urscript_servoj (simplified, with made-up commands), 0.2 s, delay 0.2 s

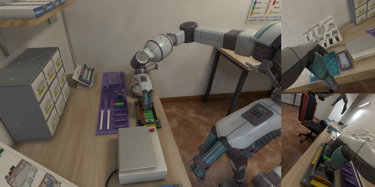R joints 115 75 -91 103 134 -53 -72, 663 -327 47, 6 24 -97, 18 95 24, 17, tips 21 39 153, 33 76 154, 10 77 154. L joints 117 55 -59 127 66 -98 63, 665 189 271, 0 0 -100, -100 0 0, 119, tips 22 14 152, 30 -130 154, 6 -130 154. Torso joints 296. Base. Camera 925 360 621, -26 -79 -56, -95 31 0
right: servoj([2.0139, 1.3138, -1.5910, 1.7917, 2.3325, -0.9337, -1.2587])
right: rq_move(219)
right: set_thumb([0.021, 0.039, 0.153])
right: set_index([0.033, 0.076, 0.154])
right: set_middle([0.010, 0.077, 0.154])
left: servoj([2.0500, 0.9629, -1.0290, 2.2109, 1.1531, -1.7066, 1.0998])
left: rq_move(0)
left: set_thumb([0.022, 0.014, 0.152])
left: set_index([0.030, -0.130, 0.154])
left: set_middle([0.006, -0.130, 0.154])
set_torso([0.296])
set_base([0.000, 0.000, 0.0000])

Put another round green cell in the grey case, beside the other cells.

right: servoj([2.0180, 1.3157, -1.5871, 1.7947, 2.3304, -0.9383, -1.2514])
right: rq_move(212)
right: set_thumb([0.021, 0.038, 0.153])
right: set_index([0.033, 0.080, 0.154])
right: set_middle([0.010, 0.078, 0.154])
set_base([0.000, 0.000, 0.0001])
